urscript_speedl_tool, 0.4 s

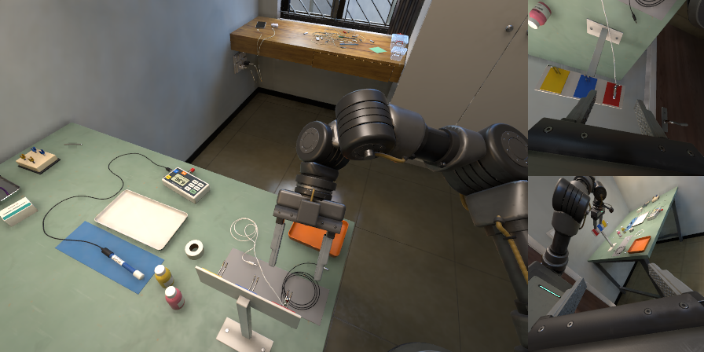R 632 449 447, -92 22 -31, -22 34 91, 110. L 61 425 199, -23 67 -71, 95 0 -30, 67. Camera 675, 1 72 69, 100 -2 0

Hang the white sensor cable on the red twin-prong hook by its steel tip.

speedl(in_tool([0.000, 0.000, 0.000, 0.00, 0.00, 0.00]), a=5) # right
rq_move(0) # right
speedl(in_tool([0.028, 0.008, -0.141, 0.00, 0.00, 0.00]), a=5) # left
rq_move(77) # left
